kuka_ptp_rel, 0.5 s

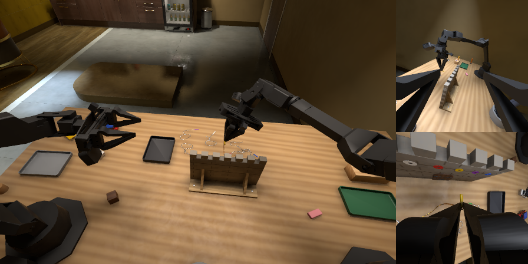R joints 42 37 54 29 85 32, 397 -31 152, -26 41 -88, -9 89 45, 4. L joints 22 -34 142 96 57 84, 256 209 297, 20 -98 -9, -95 -21 22, 66. Camera -52 3 630, 69 10 -72, 15 -99 1

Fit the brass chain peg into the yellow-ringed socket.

R: PTP_REL {A1 2.33, A2 -0.72, A3 7.68, A4 1.15, A5 -4.69, A6 1.35}
R: GRIP(0.0)
